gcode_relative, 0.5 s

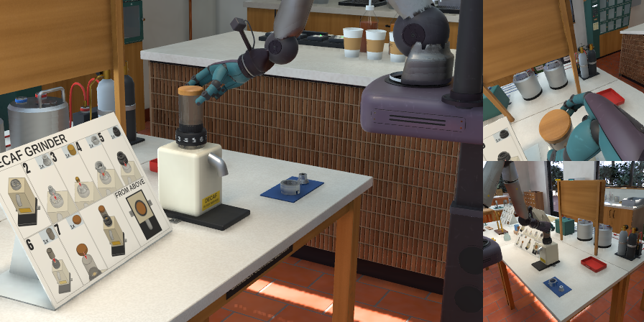R 563 67 289, 53 55 -64, 72 -69 0, 68, tips 15 6 124, 24 89 125, 6 89 125, -10 40 66, -21 39 59. Base. Camera -216 1616 675, 37 -88 -30, -92 -39 1

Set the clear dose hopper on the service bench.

G91 G1 X0.5 Y1.0 Z-0.5 A0.0 B0.1 C0.6 S38.2
M100 (thumb) 0.9 15.6 -0.8
M100 (index) -0.9 -8.1 0.3
M100 (middle) 0.0 -8.3 -0.7
M100 (ring) 1.0 -0.1 -2.7
M100 (little) 0.4 0.0 -3.8
